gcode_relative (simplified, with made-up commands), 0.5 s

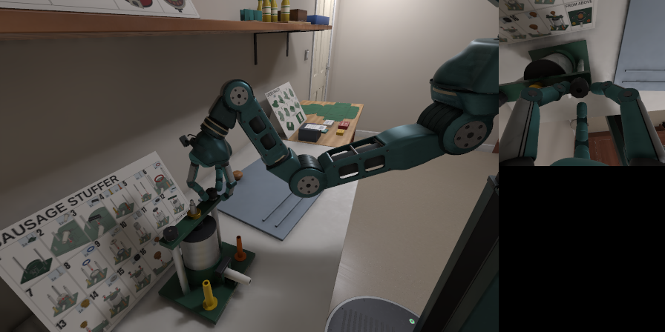R 558 270 1072, 0 0 -100, -63 -78 0, 35, tips 0 -28 153, 21 12 152, -22 12 152. Base. Camera 238 673 1414, 42 -77 -47, -89 -46 -5

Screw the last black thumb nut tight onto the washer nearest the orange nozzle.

G91 G1 X19.5 Y-0.3 Z-0.2 A0.0 B0.0 C0.0 S31.4
M100 (thumb) 0.0 2.9 -0.8
M100 (base) 0.1 0.0 -0.1
